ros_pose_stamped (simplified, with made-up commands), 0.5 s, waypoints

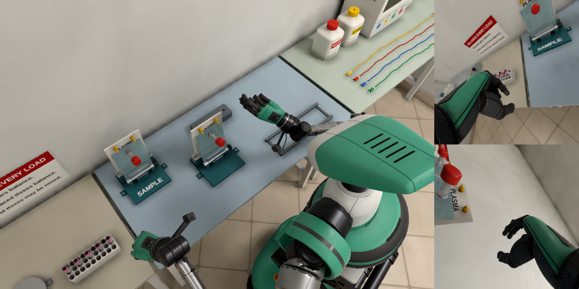R 513 -98 280, 98 -19 -2, 15 69 71, 38, tips 15 20 124, 23 73 125, 6 73 125, -10 40 62, -21 39 57. L 410 487 196, -1 8 -100, -98 -21 0, 10, tips 15 -29 125, 15 -65 125, 7 -43 74, -10 -41 66, -22 -39 60. Base. Camera 79 531 1201, 36 -38 -85, -76 -65 -3
right_pose: {position: {x: 0.5135, y: -0.0983, z: 0.2804}, orientation: {x: 0.337, y: 0.628, z: 0.205, w: 0.671}}
right_gripper: {position: 0.0381}
right_thumb: {thumb_x: 0.0148, thumb_y: 0.0202, thumb_z: 0.1243}
right_index: {index_x: 0.0234, index_y: 0.0731, index_z: 0.1252}
right_middle: {middle_x: 0.0065, middle_y: 0.0735, middle_z: 0.1252}
right_ring: {ring_x: -0.0097, ring_y: 0.0403, ring_z: 0.0624}
right_little: {little_x: -0.0212, little_y: 0.0389, little_z: 0.0565}
left_pose: {position: {x: 0.4105, y: 0.4868, z: 0.1961}, orientation: {x: -0.777, y: 0.628, z: 0.031, w: 0.027}}
left_gripper: {position: 0.0103}
left_thumb: {thumb_x: 0.0150, thumb_y: -0.0288, thumb_z: 0.1246}
left_index: {index_x: 0.0153, index_y: -0.0648, index_z: 0.1253}
left_middle: {middle_x: 0.0066, middle_y: -0.0434, middle_z: 0.0742}
left_ring: {ring_x: -0.0102, ring_y: -0.0406, ring_z: 0.0660}
left_little: {little_x: -0.0217, little_y: -0.0388, little_z: 0.0597}
base: {forward: 0.0000, left: 0.0000, turn_left: 0.000}

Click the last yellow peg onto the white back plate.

right_pose: {position: {x: 0.5251, y: -0.2055, z: 0.3344}, orientation: {x: 0.339, y: 0.627, z: 0.204, w: 0.671}}
right_gripper: {position: 0.0390}
right_thumb: {thumb_x: 0.0149, thumb_y: 0.0191, thumb_z: 0.1243}
right_index: {index_x: 0.0234, index_y: 0.0735, index_z: 0.1252}
right_middle: {middle_x: 0.0064, middle_y: 0.0734, middle_z: 0.1251}
right_ring: {ring_x: -0.0097, ring_y: 0.0402, ring_z: 0.0651}
right_little: {little_x: -0.0207, little_y: 0.0390, little_z: 0.0594}
left_pose: {position: {x: 0.4106, y: 0.4865, z: 0.1961}, orientation: {x: -0.777, y: 0.628, z: 0.031, w: 0.027}}
left_gripper: {position: 0.0099}
left_thumb: {thumb_x: 0.0150, thumb_y: -0.0289, thumb_z: 0.1239}
left_index: {index_x: 0.0152, index_y: -0.0646, index_z: 0.1252}
left_middle: {middle_x: 0.0065, middle_y: -0.0435, middle_z: 0.0743}
left_little: {little_x: -0.0214, little_y: -0.0388, little_z: 0.0598}
base: {forward: -0.0001, left: 0.0000, turn_left: 0.000}
